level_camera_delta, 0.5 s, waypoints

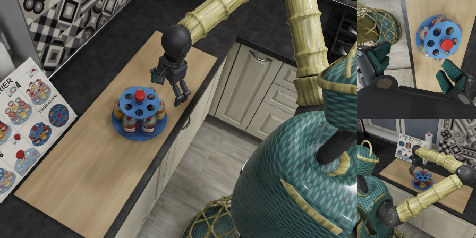R 61 855 675, -1 100 0, -65 -1 76, 112. Base. Camera 2036, 9 83 55, 99 -11 0

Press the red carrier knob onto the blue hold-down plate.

R514500492499500499500 B500500500
